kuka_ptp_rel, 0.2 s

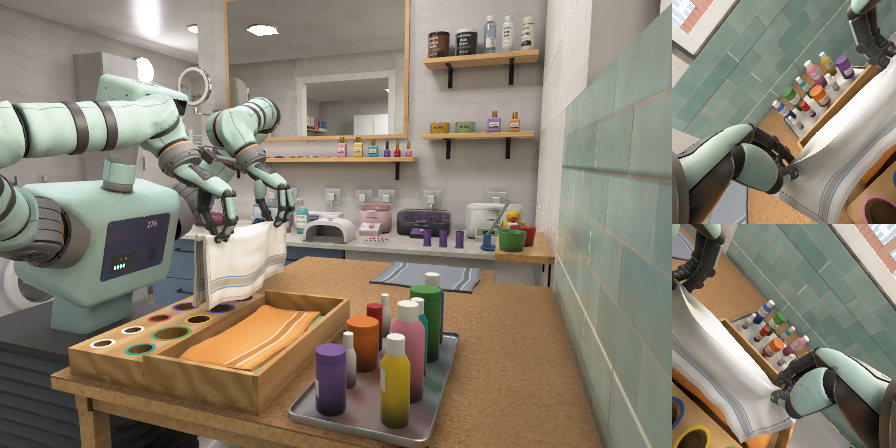R joints 123 85 -72 127 -124 104 -139, 473 -192 193, 0 0 -100, 100 -3 0, 0, tips 14 36 102, 19 49 105, 3 48 104. L joints 151 46 -100 107 122 -84 113, 480 -16 194, 0 1 -100, -100 3 0, 1, tips 15 -35 103, 19 -50 105, 3 -48 104. Torso joints 145. Base. Camera 886 -804 307, -33 93 -14, 94 33 0

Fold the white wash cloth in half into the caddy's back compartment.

R: PTP_REL {A1 -1.58, A2 4.99, A3 0.50, A4 1.46, A5 1.42, A6 -2.01, A7 -2.51}
L: PTP_REL {A1 0.56, A2 -4.26, A3 0.36, A4 -2.45, A5 0.79, A6 -0.04, A7 1.78}
L: GRIP(0.0)
